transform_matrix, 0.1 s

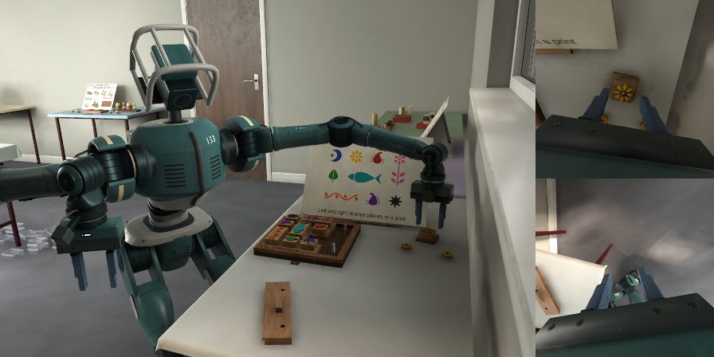R 430 -371 168, -1 0 -100, -50 -87 1, 46. L 522 558 58, 0 -1 -100, 95 31 0, 54. Base. Camera 1231 -543 580, -78 56 -29, 60 80 -4
right matrix: 0.869 -0.495 -0.006 0.430 -0.495 -0.869 -0.004 -0.371 -0.003 0.007 -1.000 0.168; gripper: 0.046
left matrix: -0.314 0.950 0.001 0.522 0.949 0.314 -0.008 0.558 -0.008 -0.002 -1.000 0.058; gripper: 0.054
base: 0.000 0.000 0.000

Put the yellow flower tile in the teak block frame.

left matrix: -0.316 0.949 0.002 0.522 0.949 0.316 -0.007 0.557 -0.007 0.000 -1.000 0.056
